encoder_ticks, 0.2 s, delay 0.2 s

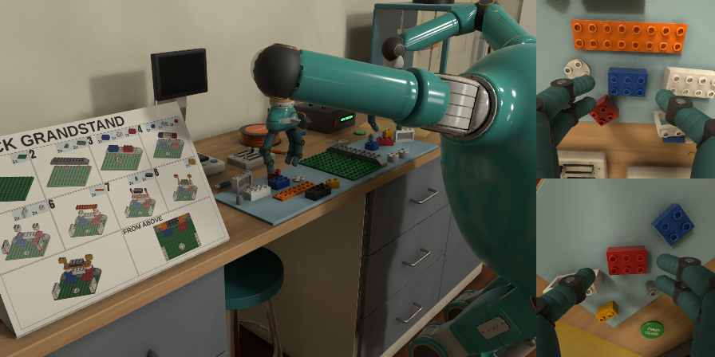R joints 135 76 -108 116 105 -71 13, 464 -210 71, 0 0 -100, 66 75 0, 57, tips 0 -38 146, 12 37 146, -12 36 147. L joints 115 87 -85 116 -80 80 143, 467 273 73, 1 -1 -100, 2 100 -1, 57, tips 0 38 145, 12 -36 146, -12 -36 147. Torso joints 375. Base. Camera -320 1129 494, 65 -67 -37, -72 -70 0
3582,2916,823,3371,3246,1239,2190,57,0,-38,146,12,37,146,-12,36,147,3357,3035,1078,3367,1140,2962,3673,57,0,38,145,12,-36,146,-12,-36,147,375,0,0,2048

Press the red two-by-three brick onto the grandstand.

3573,2913,821,3372,3238,1247,2195,58,0,-38,146,12,37,146,-12,36,147,3357,3033,1078,3365,1140,2964,3672,57,0,37,146,12,-37,146,-12,-36,147,375,0,0,2048
